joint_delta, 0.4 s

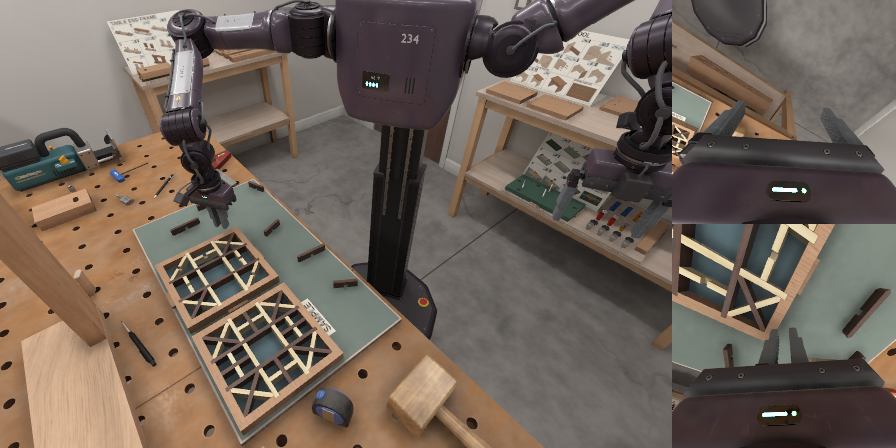R joints 87 77 -112 108 -65 -7 -65, 384 -378 63, 1 2 -100, 6 -100 -2, 14. L joints 14 129 -19 124 -65 30 120, 329 433 291, 0 0 -100, 0 100 0, 110. Torso joints 876. Base. Camera 906 192 702, -67 -29 -68, -38 92 -2

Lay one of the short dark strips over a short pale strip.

R484626511489505507520505 L498499502499500500500500 B500500500
